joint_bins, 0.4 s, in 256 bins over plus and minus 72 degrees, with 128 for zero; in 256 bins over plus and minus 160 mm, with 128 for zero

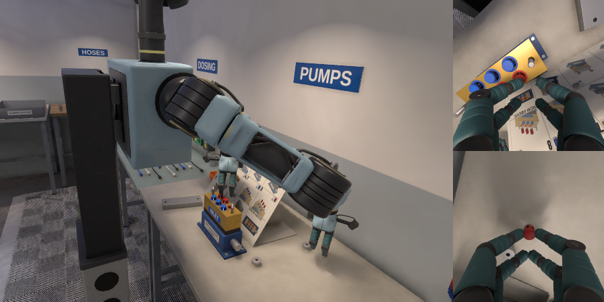R joints 54 41 -78 77 -114 72 7, 498 -243 854, 0 0 -100, -87 -50 0, 13, tips 18 -13 131, 19 16 130, -19 7 128, -19 -8 128. L joints 63 28 -91 120 -117 90 146, 310 34 961, -2 -1 -100, 58 82 -2, 18, tips 18 19 131, 19 -15 128, -19 -19 131, -19 19 131. Torso joints 805. Base. Camera -144 -723 1410, 48 82 -32, 87 -49 5

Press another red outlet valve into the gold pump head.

128 128 128 128 128 128 128 0 128 126 128 128 131 130 128 131 129 128 124 129 128 128 128 128 129 129 128 60 128 128 128 128 126 129 128 128 128 128 128 128 128 128 128 128
